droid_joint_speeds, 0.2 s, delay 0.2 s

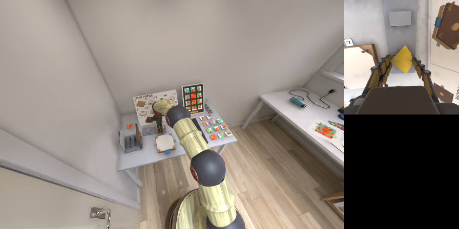R joints -21 46 28 55 0 50 -77, 726 265 36, 0 0 -100, 99 13 1, 65. Torso joints 258. Base. Camera 61 191 929, 68 -4 -73, -6 -100 0

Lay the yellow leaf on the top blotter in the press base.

[0.00, 0.00, 0.00, 0.00, 0.00, 0.00, 0.00, 0.50, 0.000, 0.000, 0.000, 0.00]
